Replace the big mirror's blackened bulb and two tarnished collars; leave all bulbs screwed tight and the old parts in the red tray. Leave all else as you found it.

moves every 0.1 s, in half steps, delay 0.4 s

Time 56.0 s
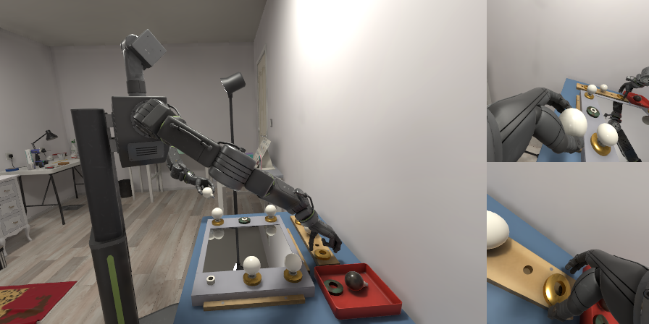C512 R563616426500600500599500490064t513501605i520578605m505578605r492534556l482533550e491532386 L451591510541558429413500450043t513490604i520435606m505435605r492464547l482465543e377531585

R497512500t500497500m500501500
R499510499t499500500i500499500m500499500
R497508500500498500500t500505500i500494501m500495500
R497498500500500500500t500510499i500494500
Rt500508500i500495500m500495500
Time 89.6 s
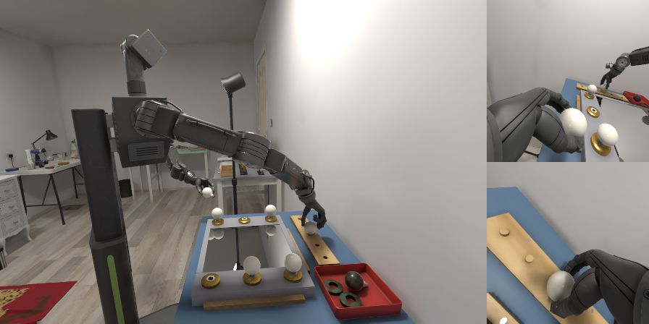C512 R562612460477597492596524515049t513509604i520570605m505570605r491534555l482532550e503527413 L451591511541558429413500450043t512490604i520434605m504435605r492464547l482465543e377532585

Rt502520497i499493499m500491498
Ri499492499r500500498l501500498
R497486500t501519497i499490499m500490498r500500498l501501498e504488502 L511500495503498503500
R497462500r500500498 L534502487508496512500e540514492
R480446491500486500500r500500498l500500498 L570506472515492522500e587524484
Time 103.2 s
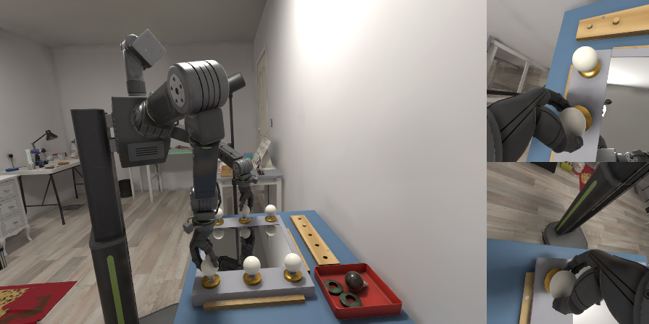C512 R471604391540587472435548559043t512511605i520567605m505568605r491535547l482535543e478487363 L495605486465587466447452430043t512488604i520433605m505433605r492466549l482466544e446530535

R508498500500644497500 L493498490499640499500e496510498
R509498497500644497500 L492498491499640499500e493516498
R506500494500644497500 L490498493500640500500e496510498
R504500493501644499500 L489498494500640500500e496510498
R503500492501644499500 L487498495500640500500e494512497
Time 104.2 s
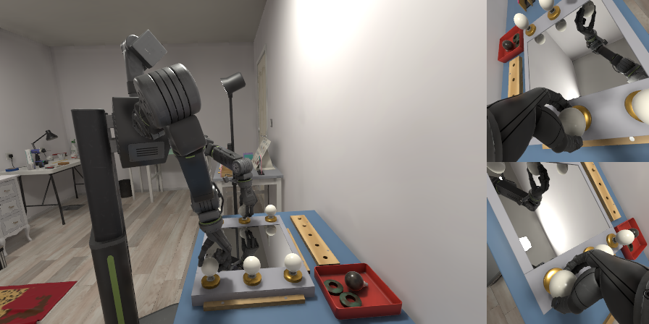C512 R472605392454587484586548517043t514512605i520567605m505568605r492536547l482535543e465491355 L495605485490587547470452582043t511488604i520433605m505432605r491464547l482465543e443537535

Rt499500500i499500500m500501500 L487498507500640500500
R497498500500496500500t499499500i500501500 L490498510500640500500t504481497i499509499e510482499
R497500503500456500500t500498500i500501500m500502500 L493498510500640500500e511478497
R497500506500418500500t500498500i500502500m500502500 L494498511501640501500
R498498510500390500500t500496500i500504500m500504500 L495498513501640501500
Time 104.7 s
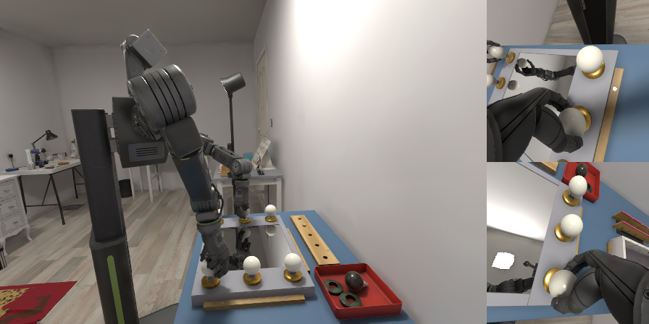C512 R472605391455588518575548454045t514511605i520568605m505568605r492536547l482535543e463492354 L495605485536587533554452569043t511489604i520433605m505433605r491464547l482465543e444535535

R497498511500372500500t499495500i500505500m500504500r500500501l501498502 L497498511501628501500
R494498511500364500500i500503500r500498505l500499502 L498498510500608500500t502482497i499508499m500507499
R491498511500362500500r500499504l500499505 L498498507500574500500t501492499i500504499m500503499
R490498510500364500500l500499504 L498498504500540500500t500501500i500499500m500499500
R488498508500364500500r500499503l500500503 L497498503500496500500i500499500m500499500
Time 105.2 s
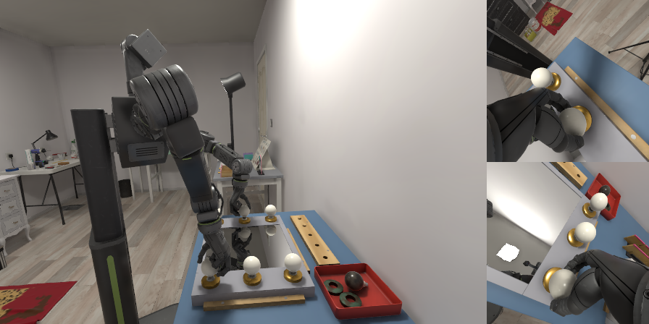C512 R472605391452587496587548493052t514507605i520572605m505572605r492536547l482535543e464492354 L495605486548588492588452499043t513489605i520433605m505433605r491464547l482465543e445532535

R489500505500364500500 L496498498500454500500t500501500i500498500m500498500e502502496
R489500503501362501500r500499503l500500501 L494498494500412500500t500501500i500498500m500498500
R487500501501362501500 L495498491500380500500t500503500i500496500m500496500
R487498498500362500500 L496498490500360500500t500505500i500495500m500495500r500500501l500500502
R489498497500362500500l501500501 L499498490500352500500t500504500r500502505l500501503e493516496
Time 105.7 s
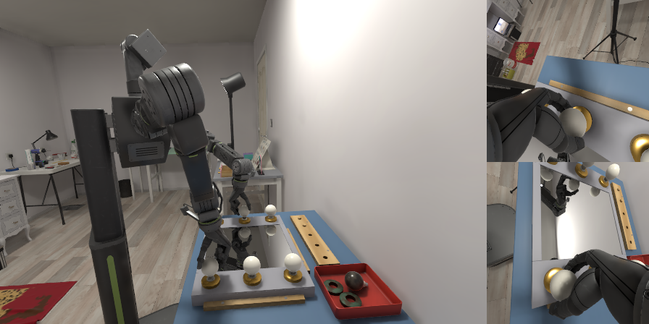C512 R471605392477587457553548570057t513504605i520574605m505574605r492534553l482533548e467491356 L495605486541588475581452467047t513491605i520432605m505432605r491464547l482465543e446531535

R490498496500362500500 L500500492500350500500t500502500r500500504l501502505e496512496
R492498494500364500500 L503498492500350500500r500501503
R490500493500364500500 L504498493500350500500r500500502l500500502
R492498491500362500500 L506498494500350500500l500500501
R495498491499362501500 L506500497499350499500r500500502l500500501
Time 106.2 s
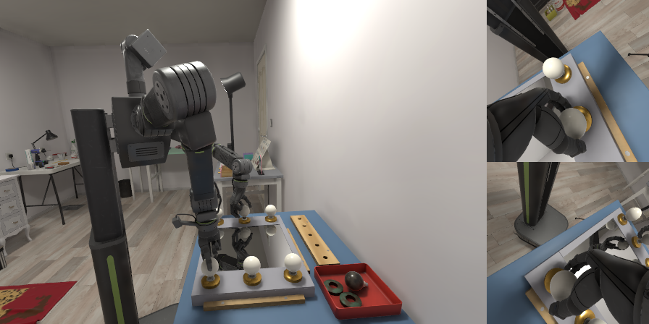C512 R471605392528587460461548579057t513504605i520574605m505574605r492533555l482533550e474488360 L495605485543588522571452551057t513496605i520426605m505426605r491466551l482466546e444534535

R497498491499362501500e553494552 L507498499499350499500l500500501
R497500491499362501500 L507498502499350499500r500500502l500500501
R500498492501364501500i500499500m500499500 L507498504500350500500e496510496
R502498493501376501500t499506500i500494500m500493500 L506498506500350500500l501500501
R502498496501394501500t499511500i500489500m500489500 L504500507500350500500e497508494
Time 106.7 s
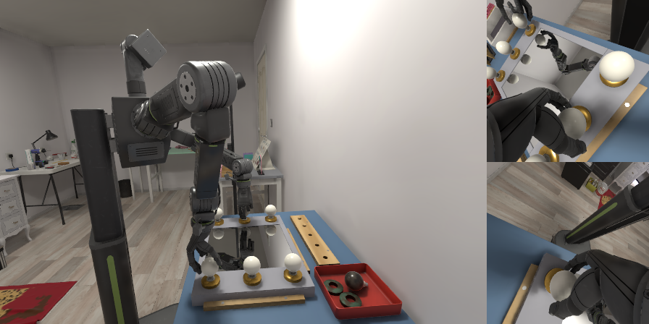C512 R471605391548587497414548518057t513504605i520574605m505574605r492533555l482533550e481486367 L495605485505587548497452588057t513496605i520426605m505426605r491466553l482467549e443536534

R500498497500428500500t500511500i500493500m500495500 L503500509501350499500e500500497
R499498499500460500500t500499500i500499500m500501500 L501498510501350499500e504492499
Rt500504499i499498499m500497499 L500498508501350499500e507488499
Rt500511498i499494499m500493498r500500498l500500498 L498498510501350499500e508484500
Rt501518497i499491499m500490498 L496498510500350500500e511478500
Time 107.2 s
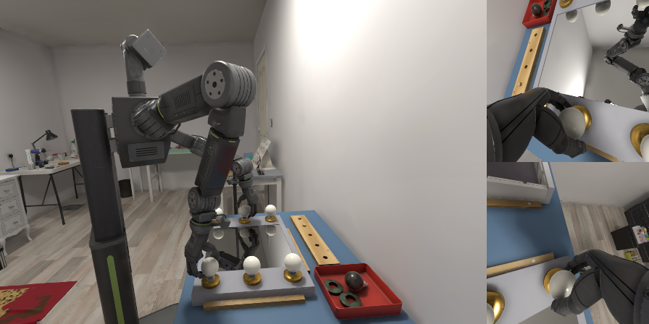C512 R471605391532588536432548444045t512510605i520568606m505568605r492533555l482533550e491485378 L495605486459587527421452538057t513496605i520426605m505426605r491466555l482467550e442539534

Ri499491499r500500497 L493498510500352500500e516470502
Rt501519497i499489499m500490498l501500498 L491498508500352500500e517464500
Rr500500498 L488498508501352499500t500499500i500501500m500501500e517464500
Rr500500498l501500498 L490498507501364499500t500493500i500507500m500507500e513470499
Rr500500498l500500498 L490498504500382500500t500488500i500511500m500511500e509482497
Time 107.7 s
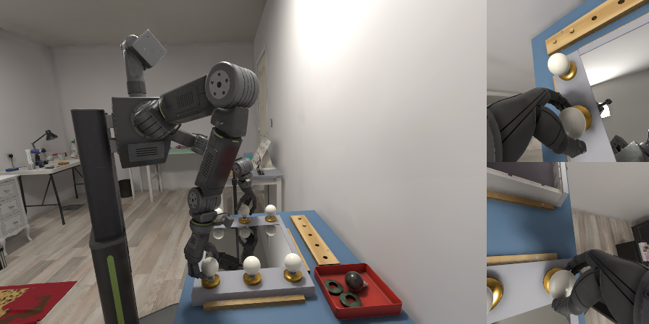C512 R471605391527588539439548437043t513511604i520567605m505567605r492533553l482533548e493485380 L495605486460587472436452440057t513496605i520426605m505426605r491466555l482467550e444535535

L491498503500420500500t500495500i500502500m500502500e504492496
Rr500500498l500500498 L493498501501456501500t501490499i499504500m500504499r500500498l500500498
Lt501483497i499507499m500506498
Lt501482497i499509499m500508498r500500498
Lt501481497i499511499m500509498r500500498l501500498
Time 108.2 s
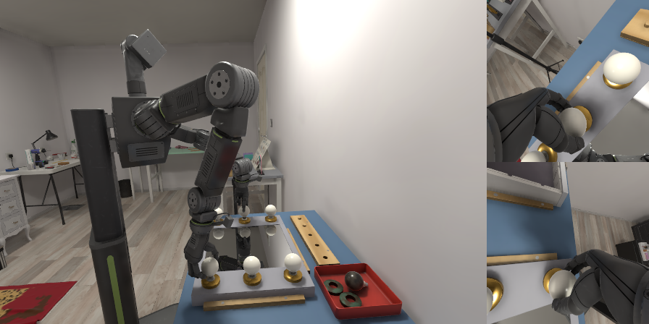C512 R471605391527588539439548437043t513511604i520567605m505567605r492533550l482533545e493485380 L495605486496588452505452412045t512490605i520433605m505433605r491466555l482467550e446530535

Ri499490499r500501499l500501499 Lr500500498
R497498500499508499500 L499498501499510499500r500500498l501500498
R496498501499532499500 L501498501499536499500r500500498l500500498
R494498503499562499500 L503498500500568500500e500502497
R493498507500596500500r499501499l500501500 L504498499500604500500r500500498l500500498e499508496
R493498507501620499500 L506498497500628500500e497512497
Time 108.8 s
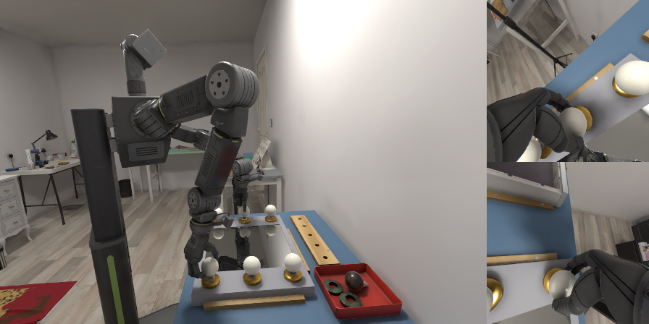C512 R471605391528588539439548437043t512511604i520567605m505567605r492534548l482534543e493485380 L495605486501588452516453413043t513489604i520433606m505433605r492466552l483467547e446530535

R493498510501632499500 L506498494500644500500t502481497r500499498l500499498e494516497
R496500510501636499500 L504500493500648500500e496512496
R497500511500636500500t504518497r500501500 L503498492499650499500e494514497
R500500511500636500500 L500500489499650499500e492518497
R501498510500636500500 L497498489499650499500r500499499l500499500e493516498
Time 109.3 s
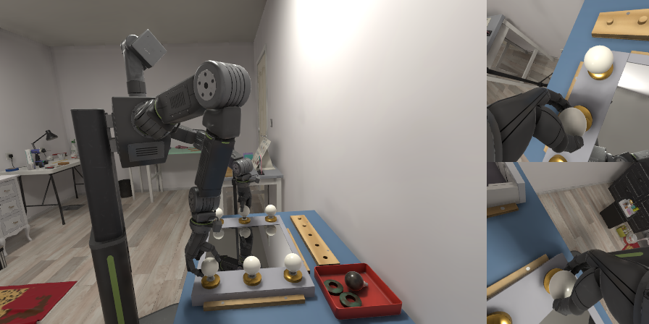C512 R471605391545588517414548480043t511511604i520566606m505567605r491535547l482535543e488485374 L495605486473587460463452421043t512489604i520433606m505433605r492466549l482467544e446531535

R503498509501638499500 L495498489499650499500e492520497
R503498506500638497500 L493498490499650499500e496512498
R504500504499638499500 L490500490500650500500e492516497
R506500503500636500500 L489498491500650500500e496510496
R506498500500636500500 L486498494500650500500
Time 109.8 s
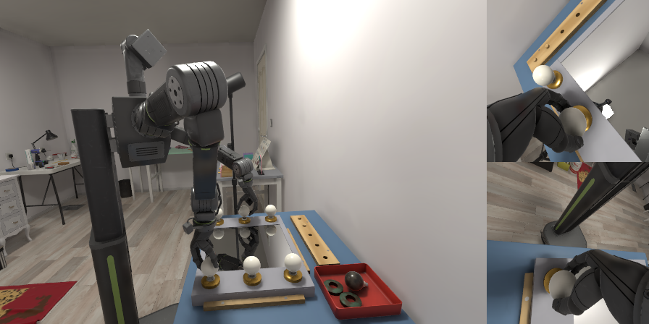C512 R471605392539588472437548561043t512511604i520567606m505567605r491536547l482535543e477488363 L496605486452587505412452497043t512488604i520433606m505433605r492465548l482465543e444534535

R506498497500636497500 L485498495499650499500e496510498
R504498496499638499500 L484500498499650499500
R504498496499638499500 L484500501499650499500
R503500494499638499500 L486498503500650500500t504481497
R502500493499638499500 L487498507500650500500
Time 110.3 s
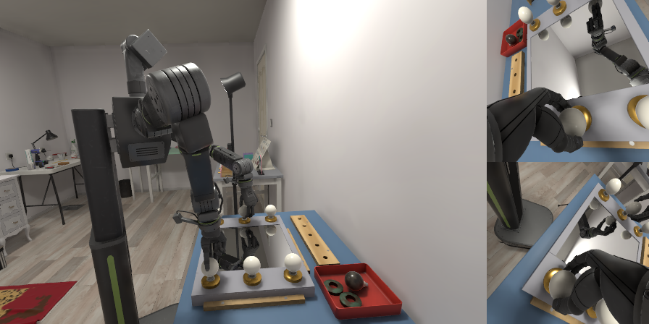C512 R472605392492587452526548584043t512511604i520567606m505567605r491536547l482535543e468490357 L495606485488587547465452581043t511488604i520433606m505433605r492464547l482465543e443537534

R500498492499632499500 L488498508500650500500
R497498491499616499500 L490498510500650500500
R496498493499592499500t502512499i499493499m500493499 L491498511500650500500e511480497
R496498496499556499500t500503500i500498500m500498500 L493498513500650500500e514474497
R494498500500518500500t500499500i500501500m500501500 L495498513500644500500
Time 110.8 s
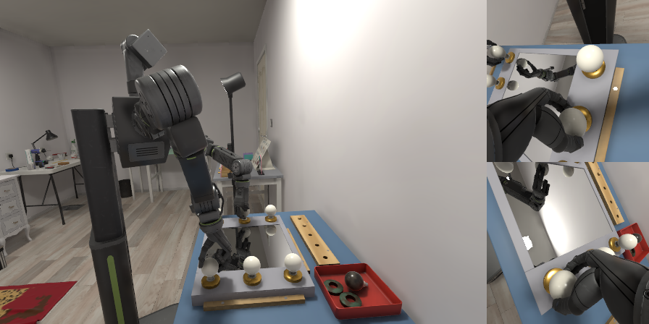C512 R472605392456587480584548523043t512511604i520567606m505567605r491536547l482535543e465492355 L495606485536588532556452568043t512489605i520434606m505433605r492464547l482465543e443536535

R494498503500474500500t500499500i500501500m500501500 L497498511501626501500
R494498506500436500500t500498500i500502500m500502500 L500498508501600501500t502487498i500506499m500505499
R493498507500400500500t500497500i500502500m500502500 L498498507500562500500t500497500i500501500m500501500
R491498508500376500500t500494500i500506500m500506500r500500501l500500501 L497498503500522500500t500501500i500499500m500499500
R491498508500364500500t500496500i500505500m500505500r500499504l500498504 L497498500500476500500t500501500i500499500m500499500
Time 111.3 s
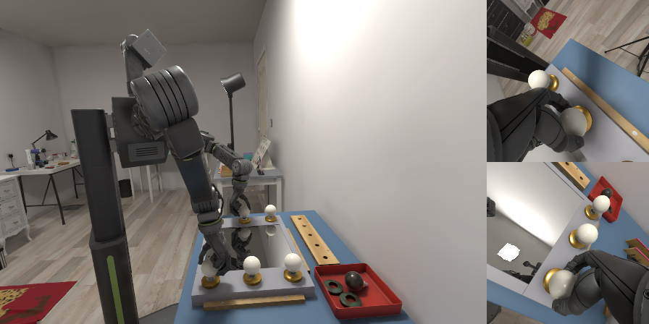C512 R472605391452588499587548489046t512510604i520568606m505569605r491536547l482535543e464492354 L495606486547587488587452493043t513489605i520434606m505434605r492464547l482465543e445532535

R491500508500360500500i500503500m500503500r500499503l500499503 L496498496500436500500t500501500i500498500m500498500
R490500507500358500500t501499500r500499505l501498504 L496498493500400500500t500502500i500497500m500497500
R489500503500358500500m500499500r500499504l501499503 L495498491500376500500t500505500i500494500m500494500r500500501l500500501e494514497
R487498501500358500500r500499504 L497500491500362500500m500495500r500501504l500500503e494514497
R487498498500358500500r500500502 L499500490500358500500t500503500r500501503l500501503
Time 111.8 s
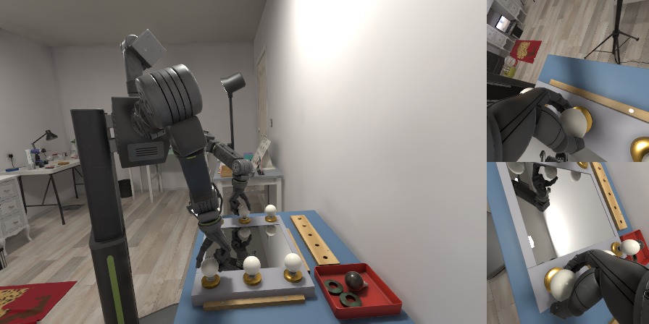C512 R471605392466587465570548553057t512505604i520574606m505575605r491535550l482534545e466491355 L495606486542588477583452470047t512491605i520432606m505432605r492464547l482465543e446531535

R487498498500358500500l500500501 L502498490500358500500r500501505l501502504
R489498497500358500500r500500501l500500501 L503498492500358500500r500501504l500501503
R490500496500360500500 L503498494500358500500t500499500r500501504l500500501
R492500491500358500500e539490529 L504498496499356499500r500500502l500500501e496510498
R493498490499358501500e542490535 L506498497499358499500l500500501
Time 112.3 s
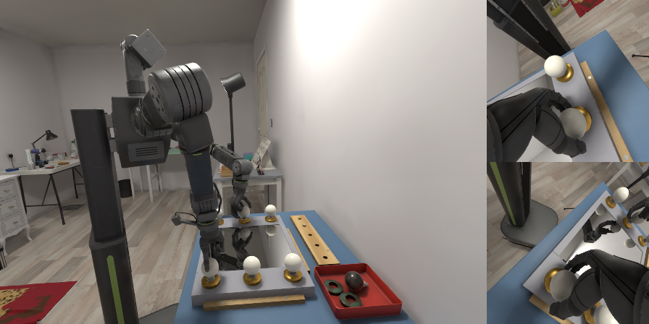C512 R471605392513587453490548587057t513504604i520575606m505574605r492534555l482533549e470490358 L495606485544588520574452547057t512496605i520426606m505426605r492465551l481466546e444534535

R495498491499358501500e547488541 L507498499499358499500r500500501l501501502
R497498491499358501500 L507498502500358500500
R497498491501358501500 L507500504500358500500
R500498492501358501500 L506500506500356500500
R502498493500360500500 L506500506501358499500e497508494
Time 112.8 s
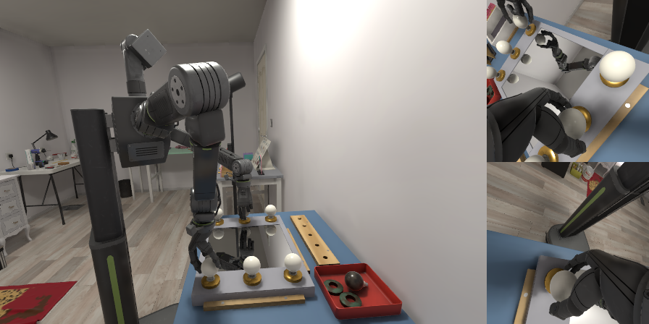C512 R471605391547587487420548536057t513504604i520575606m505574605r492534556l482533550e478487364 L495606485506588548497452588057t512496605i520426606m505426605r492466555l482467549e443537534

R503500494500360500500 L503498509501358499500e501498499
R504498496500364500500t500504500i500498500m500496500 L501498510501358499500e504492499
R506498497500380500500t500510500i500492500m500490500e534504547 L501498510499356499500e507486502
R504498499500406500500t500511500i500490500m500489500e518502527 L498498510500356500500e508484500
R500500500500444500500t500505500i500491500m500495500 L496498510500358500500e510482502
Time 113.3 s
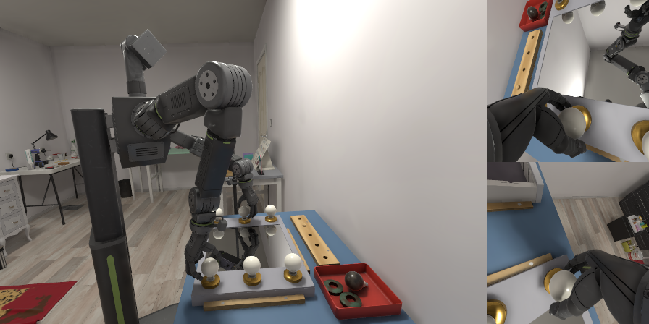C512 R471605391531588536434548442057t513504604i520575606m505574605r492534556l482533550e491486377 L495606485458587525419452534057t512495605i520426606m505426605r492466556l482467550e442540534

Rt500501500i499500499m500499499 L494498508500358500500e511478500
Rt500508499i499498499m500496498r500500499l500500499 L491498508501358499500e514470500
R499498501t500516498i499495499m500493498r500500497l501500498 L491498508501358499500e517464500
Rt500519497i499492499m500491498 L490498507500358500500e516468499
Rl501500498 L489498505500362500500t500497500i500503500m500504500e511478497
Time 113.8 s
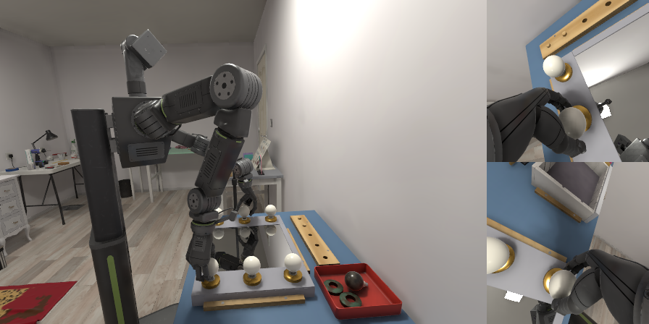C512 R471605391504588548479548415045t513510605i521567606m505567606r492534556l482533550e495486383 L495606486455587482425452455057t512495605i520426606m505426605r492466556l482467550e443538534

Rt501519497i499490499m500489498r500500498l501500498 L489498503500378500500t500491500i500508500m500510500e507486496
Rr500500498 L490498501501404501500t500489500i500511500m500511500e504492496
Ri499491499r500500498l500500498 L493498501501442501500t500496500i500501500m500501500
Lt501491499i499502500m500503499r500500498l500500499
Rr500500498l500500498 Lt502483497i499505499m500506498l500500498
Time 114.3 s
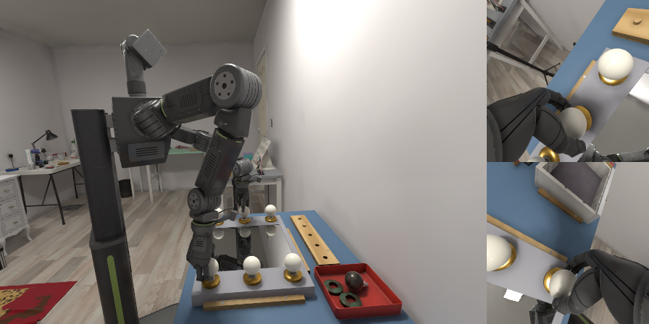C512 R471605391504588548480548414043t513512604i520568605m505567605r492533553l483533548e495486383 L495606486493587452499452412054t513494605i520427606m505428605r492466556l482467550e445532535

Lt502482497i499507499m500508498r500500497
Lt502481497i499509499m500510498l501500498
Rr500501498l500501499 Lt502481497i499509499r500500498l501499498
R496498501499520499500 L499498501499520499500r500500498
R493498501499548499500 L501498501499546499500r500500498l500500498
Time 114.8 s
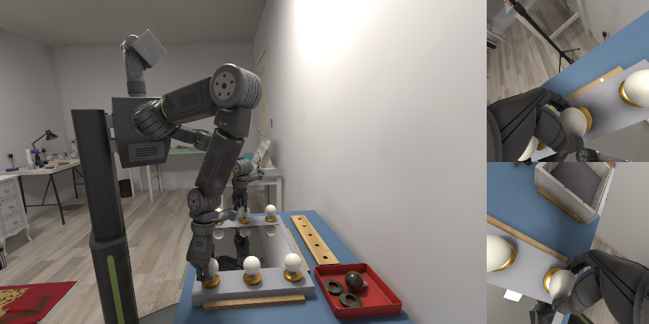C512 R471605391504588548480548415043t513511604i520567605m505567605r492533550l482533544e495486383 L495606486509588453529453417043t512489604i520433605m505433605r492466553l482467548e446531535

R490498501500586500500 L504498502500580500500r500500498l500500498e502500496
R489498503500614500500 L506498500500608500500e499506496
R490498504500634500500 L507498499500626500500i500509499r500500498l500500498
R490498507500642500500 L507498496500634500500e493514496
R491498508500644500500 L506498494500636497500e496514496
R493498510500644500500 L503500492499638499500r499499499l500499499e493516498
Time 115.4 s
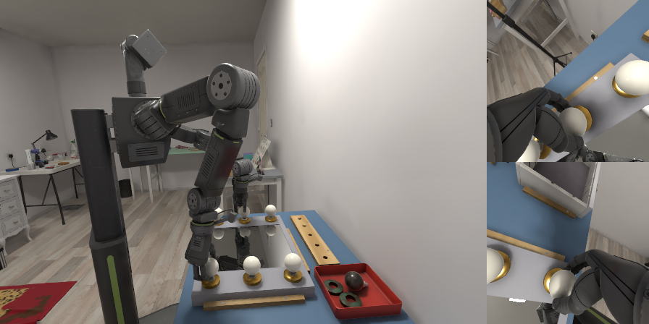C512 R471605391518588545455548425043t513511604i520567605m505567605r492534548l482534544e492486378 L495606486495588452504452412043t512489604i520433605m505433605r492466550l482467545e446531535

R496498510500644500500 L502500490499638499500e494516497
R498500510500644500500 L500498489500638500500e493516496
R498500510500644500500 L499498490500636500500e490520496
R500500508500644500500 L496498490499636499500r500499499l500499500
R501498507500644500500 L493500490499636499500e493516498
